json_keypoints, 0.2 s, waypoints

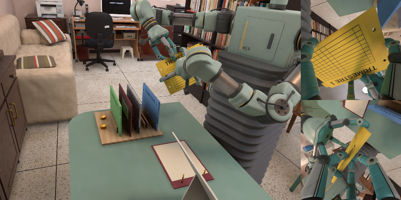R 416 -192 308, -24 66 -71, -50 -71 -49, 10, tips 0 -18 146, 7 7 145, -9 7 145. L 400 -150 263, -49 -75 -45, 86 -32 -40, 142, tips 0 89 141, 79 -45 141, -78 -45 141. Base. Camera 1059 447 567, -57 -68 -46, -78 62 7
{"right": {"points": [444.4, -271.5, 393.1, 423.3, -181.5, 315.1, 408.4, -202.6, 300.4], "thumb": [0.0, -17.8, 145.7], "index": [6.9, 6.6, 145.5], "middle": [-9.0, 6.8, 144.5]}, "left": {"points": [458.8, -60.0, 317.2, 469.6, -175.3, 230.2, 330.5, -123.7, 295.7], "thumb": [0.0, 89.3, 141.3], "index": [78.5, -44.5, 141.2], "middle": [-78.3, -44.6, 141.3]}, "base": [0.0, 0.0, 0.000]}

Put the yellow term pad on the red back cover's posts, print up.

{"right": {"points": [444.4, -271.4, 393.0, 427.1, -176.0, 318.8, 404.6, -207.9, 296.7], "thumb": [0.0, -20.5, 146.3], "index": [18.7, 11.2, 146.0], "middle": [-16.6, 9.9, 146.1]}, "left": {"points": [458.6, -60.5, 317.7, 469.4, -175.6, 230.5, 330.3, -124.0, 296.0], "thumb": [0.0, 80.6, 144.7], "index": [65.1, -38.1, 147.2], "middle": [-64.8, -37.7, 147.3]}}
